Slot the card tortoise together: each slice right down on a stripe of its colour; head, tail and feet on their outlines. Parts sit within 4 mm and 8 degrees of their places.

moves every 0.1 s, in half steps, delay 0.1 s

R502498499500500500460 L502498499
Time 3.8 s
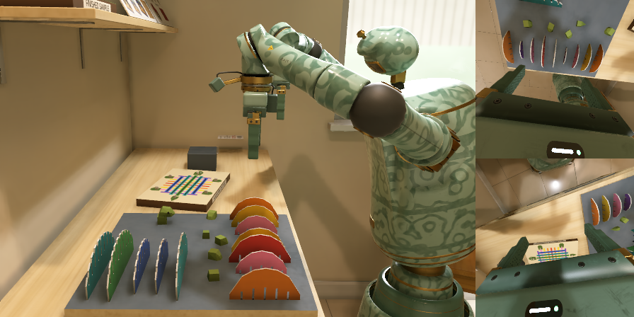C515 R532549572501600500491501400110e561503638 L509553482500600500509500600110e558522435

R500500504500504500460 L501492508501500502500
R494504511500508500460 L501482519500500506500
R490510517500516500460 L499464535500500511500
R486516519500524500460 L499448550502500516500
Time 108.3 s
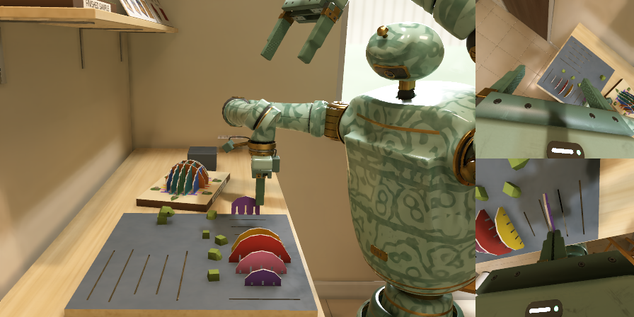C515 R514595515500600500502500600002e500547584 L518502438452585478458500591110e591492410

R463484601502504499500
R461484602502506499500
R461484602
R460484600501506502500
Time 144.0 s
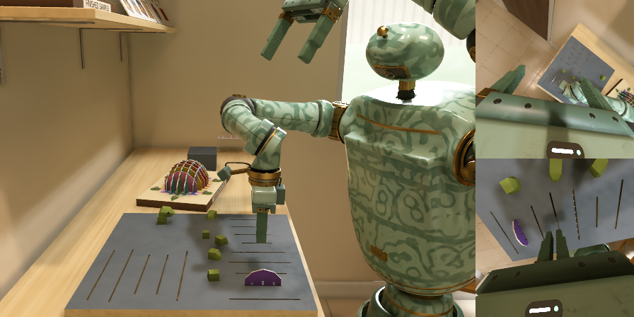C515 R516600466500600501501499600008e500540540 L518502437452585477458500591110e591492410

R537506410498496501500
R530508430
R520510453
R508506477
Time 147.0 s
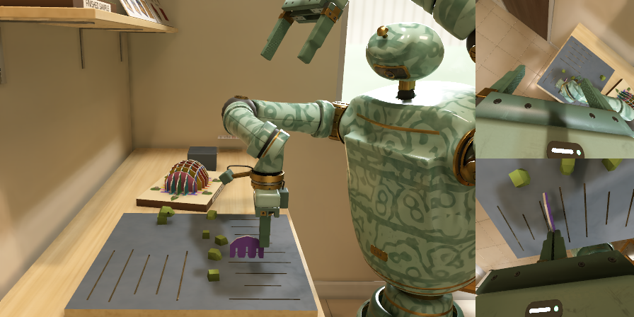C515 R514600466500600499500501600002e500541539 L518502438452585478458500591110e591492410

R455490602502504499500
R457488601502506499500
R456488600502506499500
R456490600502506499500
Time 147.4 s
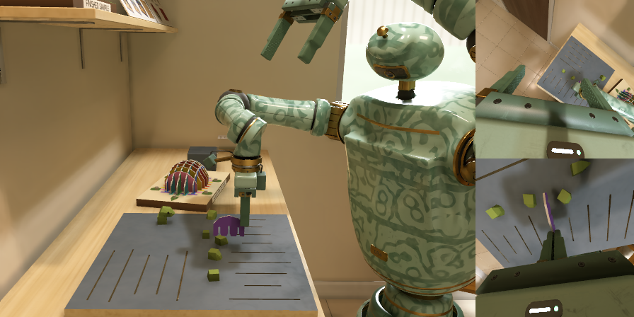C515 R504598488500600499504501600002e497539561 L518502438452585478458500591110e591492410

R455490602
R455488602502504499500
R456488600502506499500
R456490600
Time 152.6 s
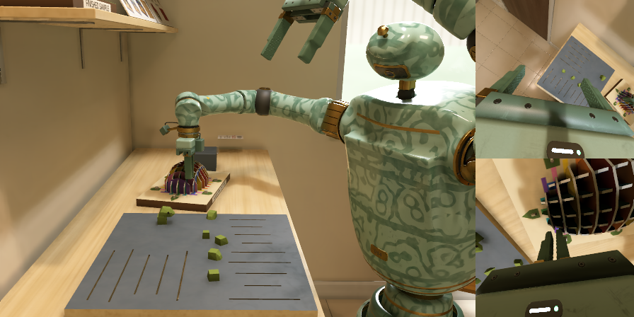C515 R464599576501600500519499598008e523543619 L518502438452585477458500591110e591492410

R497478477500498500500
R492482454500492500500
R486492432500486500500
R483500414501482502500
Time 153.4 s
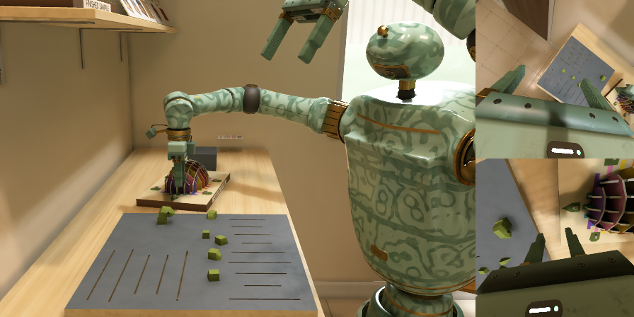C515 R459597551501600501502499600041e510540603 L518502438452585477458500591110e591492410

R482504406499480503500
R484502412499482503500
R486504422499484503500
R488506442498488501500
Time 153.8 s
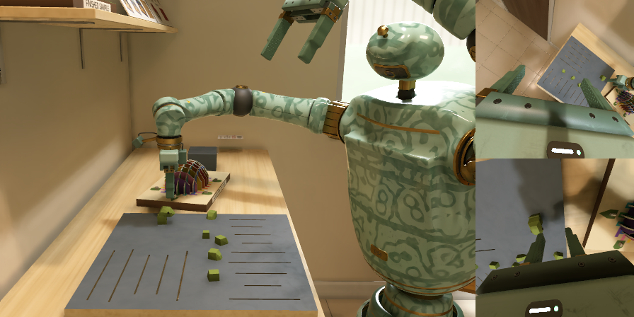C515 R455598531500600500487500599041e502539587 L518502437452585477458500591110e591492410

R491506462500494500500
R497504482
hold
hold
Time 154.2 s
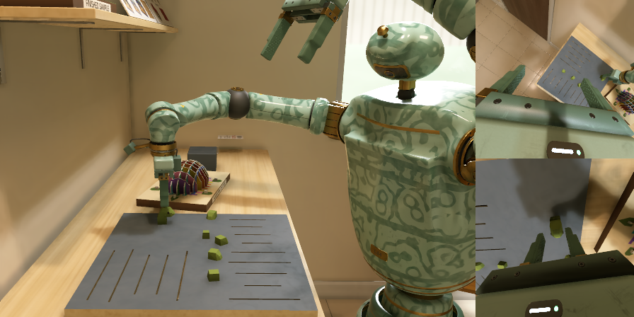C515 R453600522500600501481499598041e499540578 L518502437452585477458500591110e591492410

R501498502498498501500
hold
R502500499500500500500
R500500500
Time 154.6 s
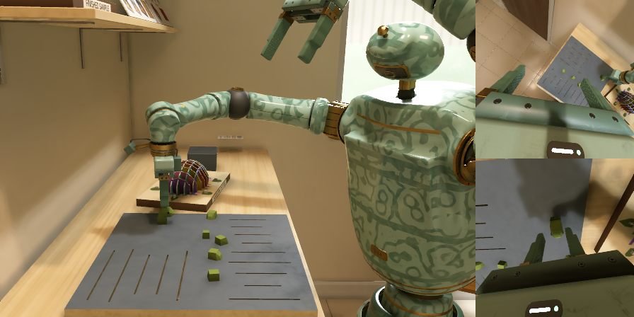C515 R453600522500600500480500598041e499540579 L518502438452585477458500591110e591492410

R497504503500506500500
R496510506500510500500
R495520504500510500500
R497530503500506500500
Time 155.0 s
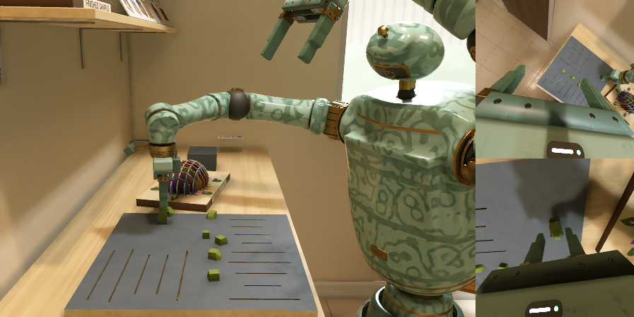C515 R452601522500600500484500599041e499541578 L518502438452585477458500591110e591492410

R501536502500504500500
R500532500
R500518500
hold
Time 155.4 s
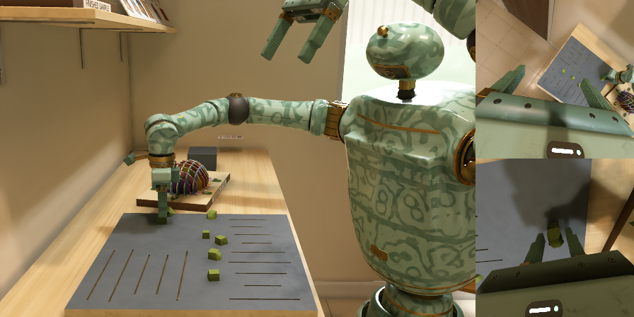C515 R452608522500600500488500599041e499544578 L518502438452585477458500591110e591492410

hold
R503498501500500500460
hold
hold
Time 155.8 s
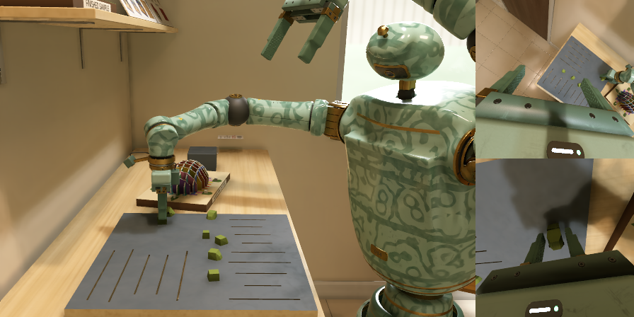C515 R452609522500600500488500599027e499545578 L518502438452585477458500591110e591492410

hold
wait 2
R501482502
R502464506501498502500
R504444522500494500500
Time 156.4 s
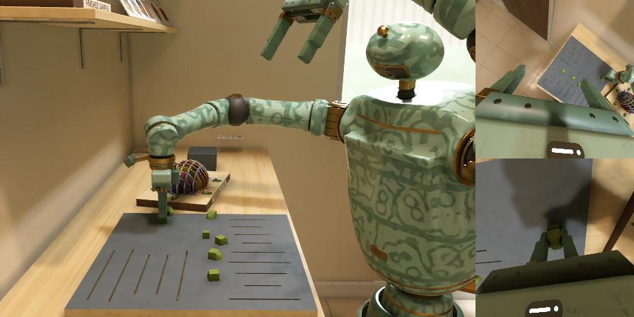C515 R452608523500600500488500599026e499544578 L518502438452585477458500591110e591492410

R508432542500490500500
R512436566500482500500
R513450585499472498500
R515466595501468497500
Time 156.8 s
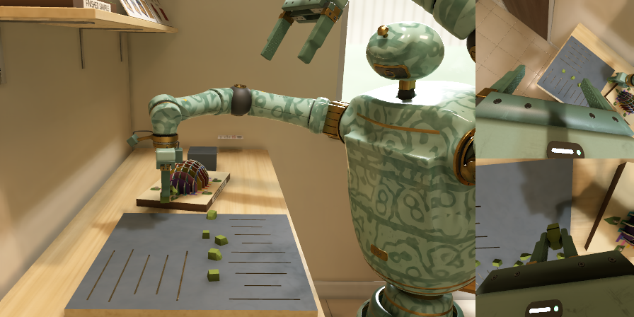C515 R453595531499600500480500598026e502538587 L518502437452585478458500591110e591492410

R515474602502466499500
R516480604500464500500
R516484604499464498500
R513486602502464499500
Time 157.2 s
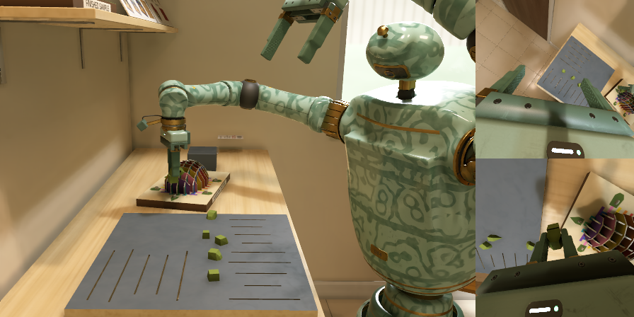C515 R456588553500600499455500590026e510536603 L518502437452585478458500591110e591492410

R513486602502466499500
R515486602502466499500
R516486604502464499500
R514486604502464499500
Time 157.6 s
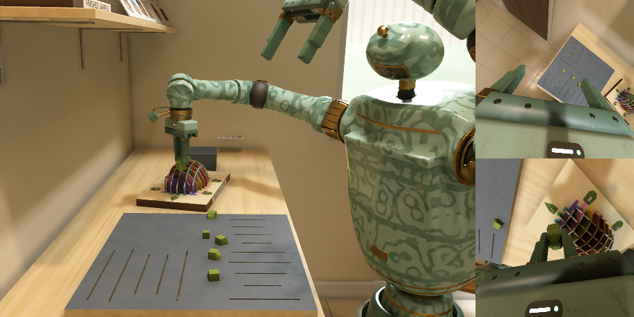C515 R458585575500600500434500575026e520537615 L518502438452585478458500591110e591492410

R513488602502464499500
R513490602502464499500
R514494604502466499500
R515502606502466499500
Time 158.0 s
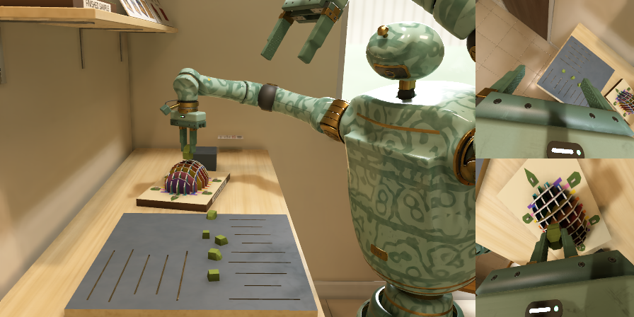C515 R461582598501600500416501554026e528541623 L518502438452585478458500591110e591492410

R514512604502464499500
R512528599502466499500
R510544591503470501500
R509562570503480501500
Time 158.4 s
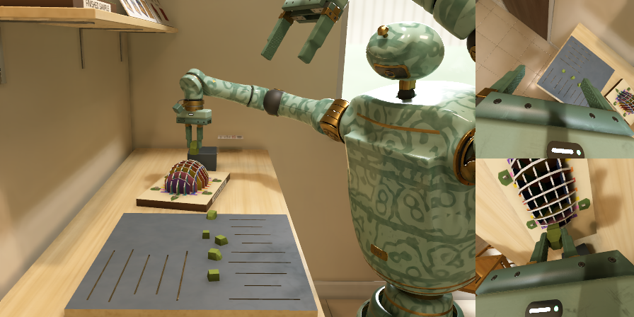C515 R464585620501600500405501530026e534546628 L518502438452585478458500591110e591492410

R507570549502488499500
R504560526
R502544510
R501522502
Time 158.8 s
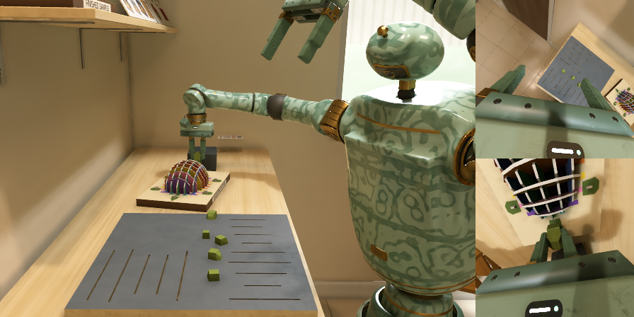C515 R465599631502600501402502519026e537549629 L518502438452585477458500591110e591492410

hold
R500498500
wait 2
R501502502499500503500
R501506502
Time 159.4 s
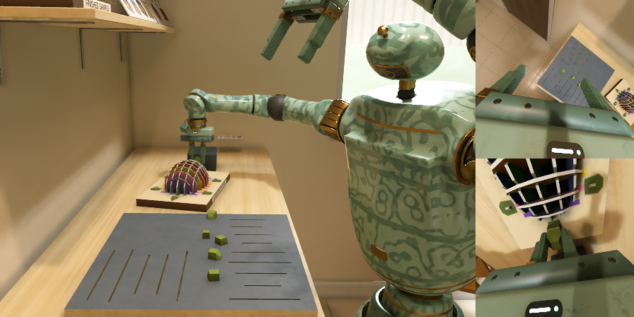C515 R465602632502600501402501520026e538550629 L518502438452585477458500591110e591492410

R501508502
R501508502
R500506500
R502508499
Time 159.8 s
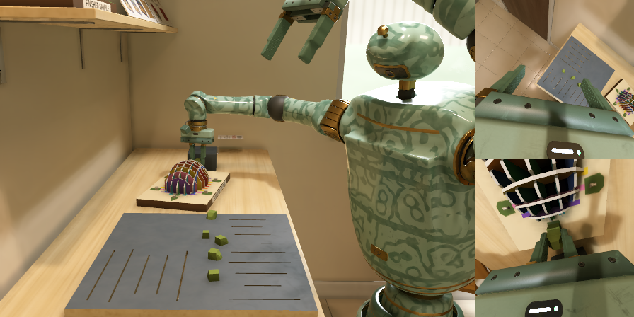C515 R465604632501600501402500520026e538550630 L518502438452585477458500591110e591492410

R502512499
R503514501
hold
hold
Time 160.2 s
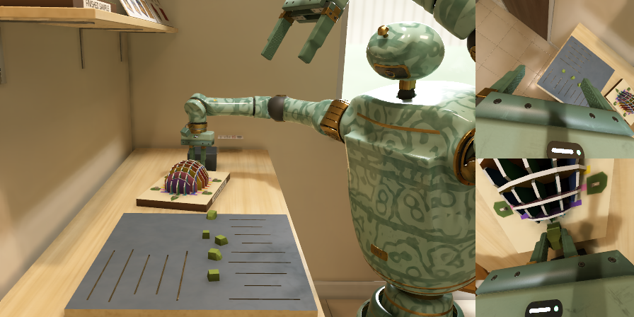C515 R465606632501600501402500520026e538551630 L518502438452585477458500591110e591492410

R500500500
hold
R500500500500500500515
hold
hold
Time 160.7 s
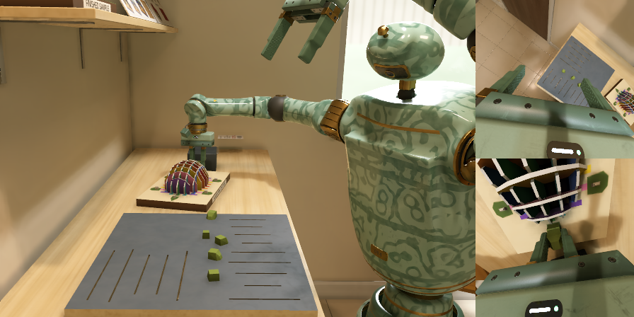C515 R465606632501600501402501520031e538551630 L518502438452585477458500591110e591492410

hold
R502496499
R502480499
R502462499
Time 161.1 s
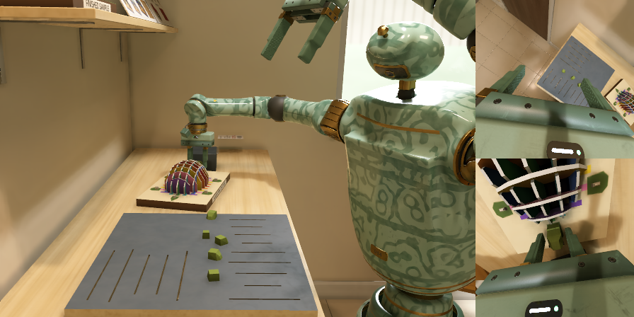C515 R465606632501600501402500520041e538551630 L518502438452585477458500591110e591492410

R501438493
R504420479
R508424449500498500500
R510440423500496500500
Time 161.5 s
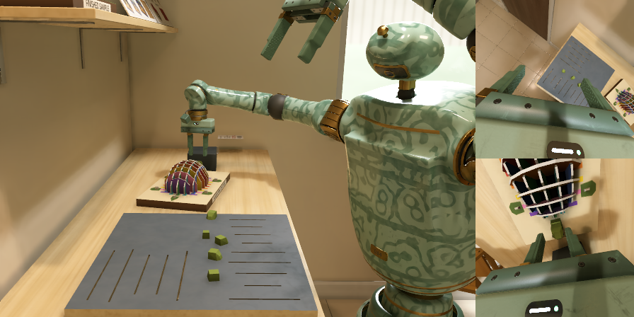C515 R466592628500600500402500520041e538549630 L518502438452585477458500591110e591492410

R513466404500496500500
R514488395500494500500
R514502391500494500500
R514510391499494498500
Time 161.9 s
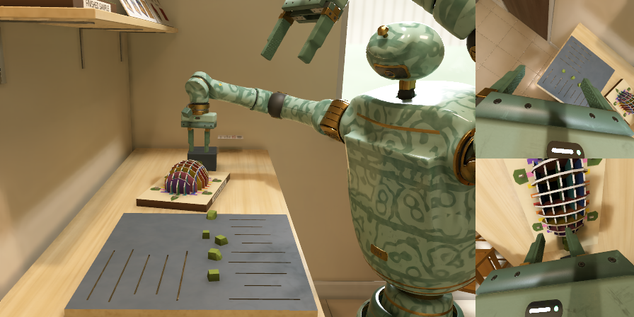C515 R468586608499600501401499516041e537548629 L518502438452585477458500591110e591492410

R515516393499494498500
R515520393
R515520393498496501500e468478478 Le498500501
R513520392498494501500
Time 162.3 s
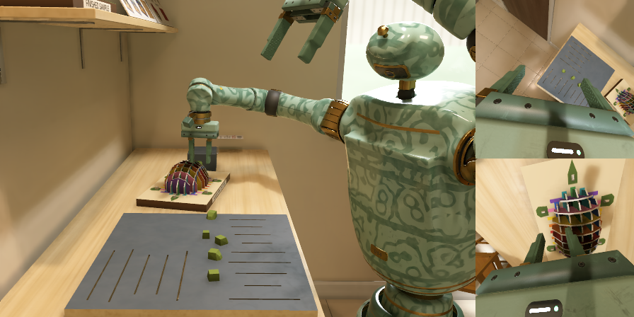C515 R471590584500600502401500512041e532545626 L518502438452585477458500591110e591492410

R513518393497494499500
R515520393497494499500
R513520393498494501500
R515520393
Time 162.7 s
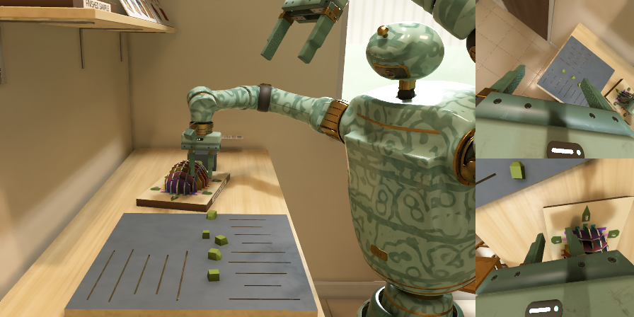C515 R474594561500600501400500508041e523540618 L518502438452585477458500591110e591492410

R515520393497496499500
R514520391498494501500e449486432
R513520392498494501500e451490427
R513520393498494501500e454496422
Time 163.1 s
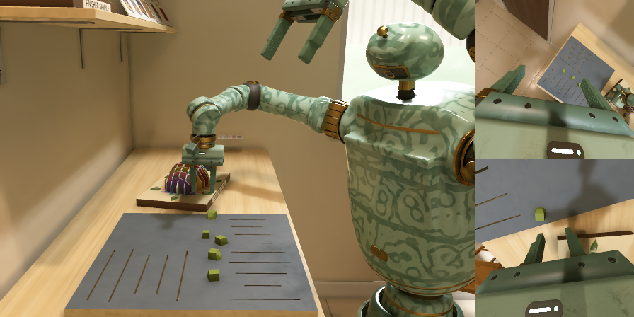C515 R477599538499600501400499504041e512537605 L518502438452585477458500591110e591492410

R513520393498494501500e458498418
R513520393497496499500
R513520398497496499500
R512522407498496501500
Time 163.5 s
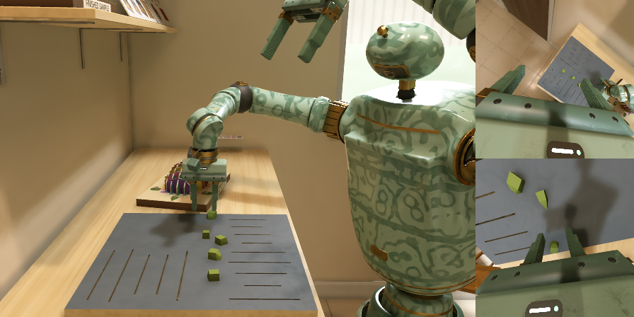C515 R480603516500600501400500500041e502536587 L518501438452585477458500591110e591492410

R510518427
R507516452498498501500
R504510477
hold
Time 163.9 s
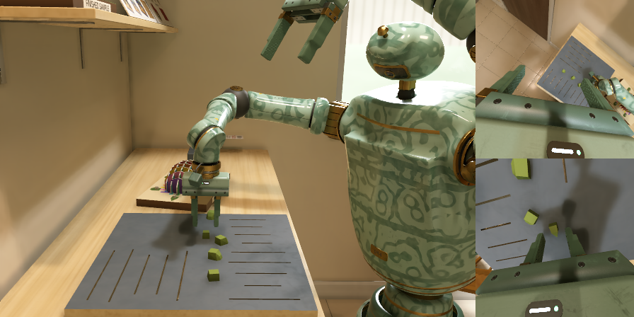C515 R482607502500600500400500498041e498539573 L518502437452585477458500591110e591492410

hold
hold
R502502499500498500491
R503508497500494500500
R501518497500494500500
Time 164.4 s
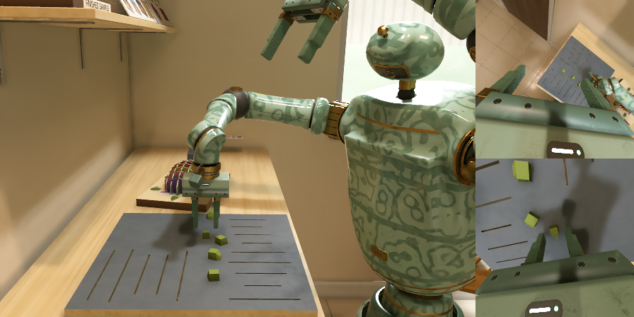C515 R482607502500600500400500498032e498539572 L518502438452585477458500591110e591492410

R499524498500496500500
R500522500
R502518499
R502510499
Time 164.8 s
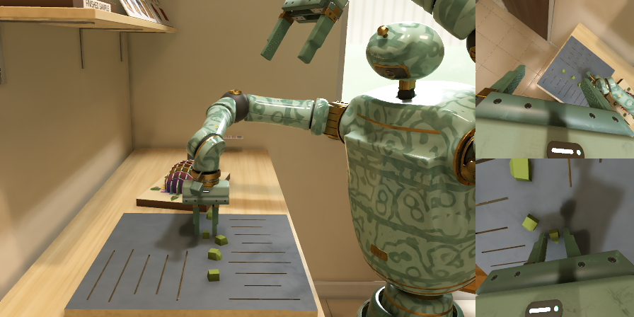C515 R482612501500600500400500494032e498541571 L518502437452585477458500591110e591492410

hold
hold
R501498502500500500468
hold
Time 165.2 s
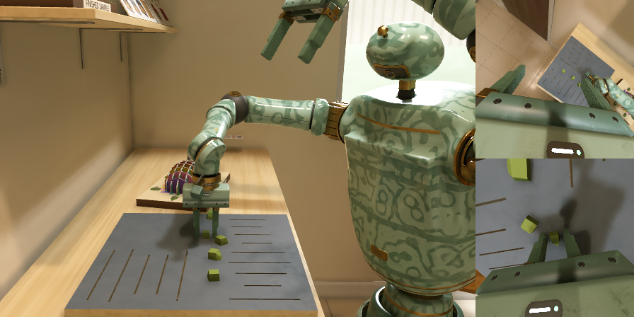C515 R482613501500600500400500494032e498542571 L518502438452585477458500591110e591492410

hold
hold
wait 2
R500486504500504500500
R497474510500508500500
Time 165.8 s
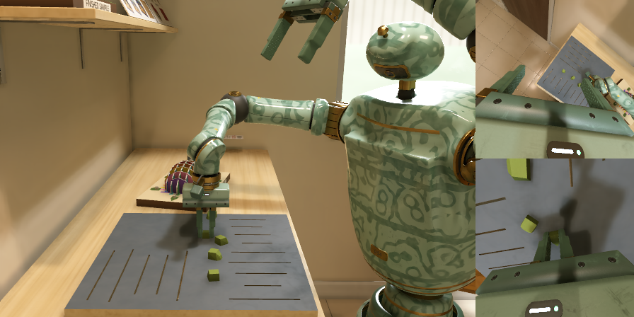C515 R482613501500600500400500495017e498542571 L518502437452585477458500591110e591492410

R495476515500518500500
R493486520500528500500
R490490523500534500500
R491492525500536500500
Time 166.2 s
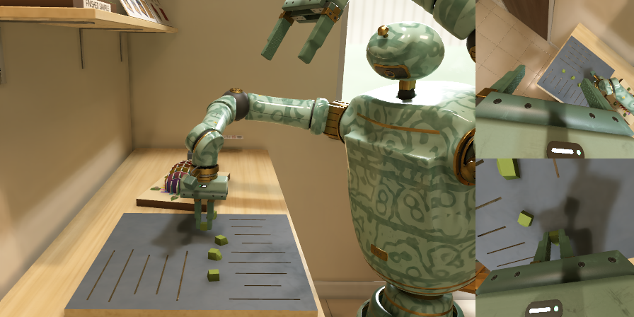C515 R480609505500600500401500511017e498540574 L518502438452585478458500591110e591492410

R491496525500536500500
R493498525500536500500
R491498525500536500500
R491496525500536500500
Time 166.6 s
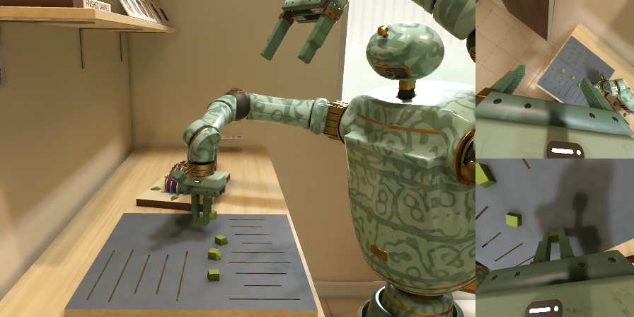C515 R478608510500600500407500538017e499541579 L518502437452585478458500591110e591492410

R491498525500536500500
R491498525500536500500
R491498525500536500500
R491498525500536500500
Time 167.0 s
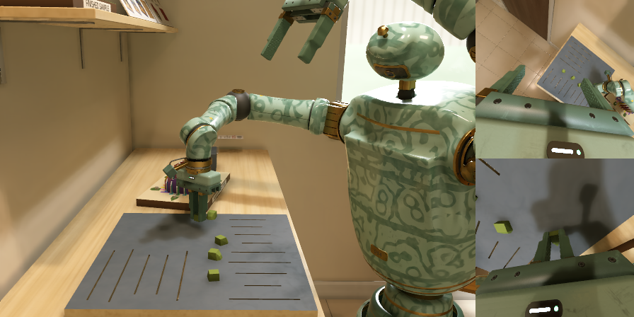C515 R476608516500600500421500562017e500542583 L518502437452585478458500591110e591492410

R491498525498536501500
R491498525498536501500
R491498525500536500500
R491496525500536500500
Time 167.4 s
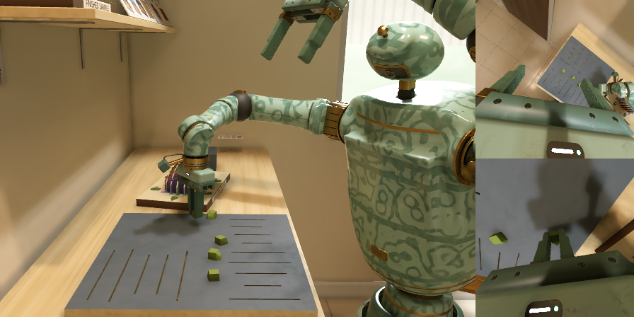C515 R473608521500600499441500581017e502543588 L518502438452585478458500591110e591492410

R491496525500536500500
R491498525500536500500
R491498525501536502500
R491498525501536502500
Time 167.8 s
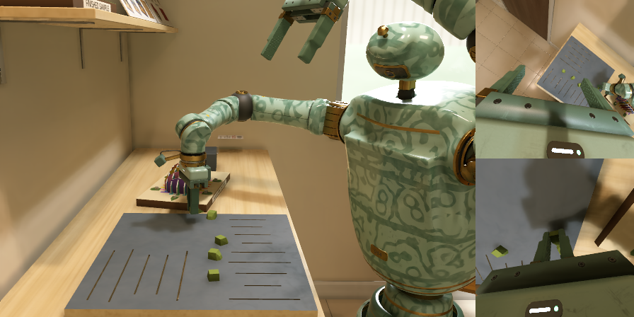C515 R471607527499600499466500594017e503544592 L518502438452585478458500591110e591492410

R491498525500536500500
R491498525499536498500
R490498523500536500500
R491496525500536500500
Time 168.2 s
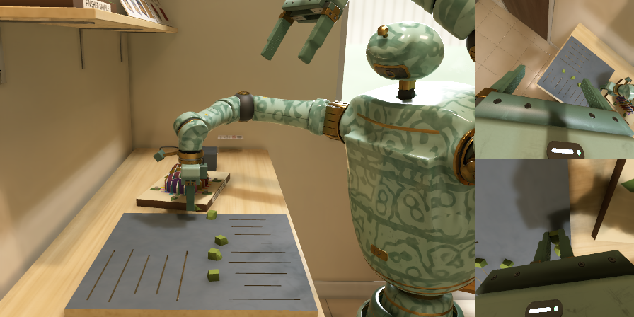C515 R469607532499600500493500600017e505545595 L518502438452585478458500591110e591492410

R491496525500536500500
R491498525500538500500e507494512
R491498525500536500500e507496512
R491496525500536500500
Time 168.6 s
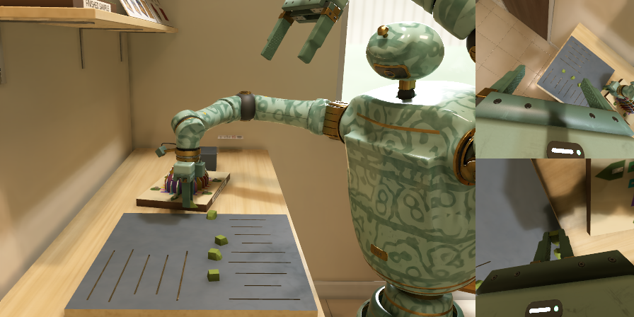C515 R466607537499600500521500598017e507545598 L518502438452585477458500591110e591492410

R491498525502536499500
R491498525500536500500
R491498525500536500500
R491498525500536500500
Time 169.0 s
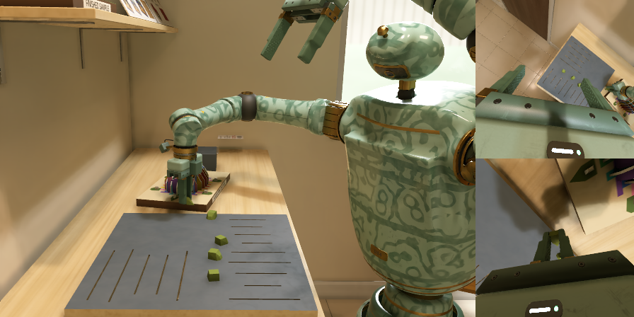C515 R464606543499600500547500588017e508545601 L518502437452585478458500591110e591492410

R491498525501536502500
R491496525501536502500
R490496523500536500500
R491498525500536500500
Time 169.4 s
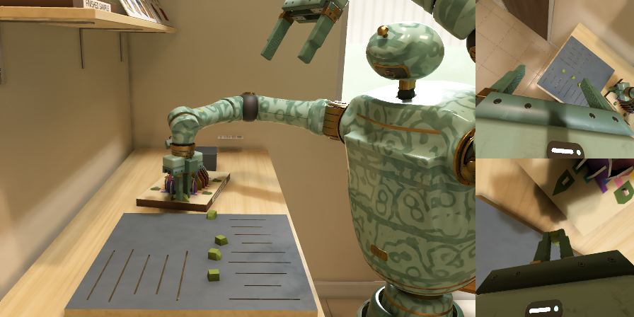C515 R462606548499600501569500572017e510546604 L518502438452585477458500591110e591492410

R491498525500536500500
R491498525500536500500
R493498525500536500500
R493498525500536500500
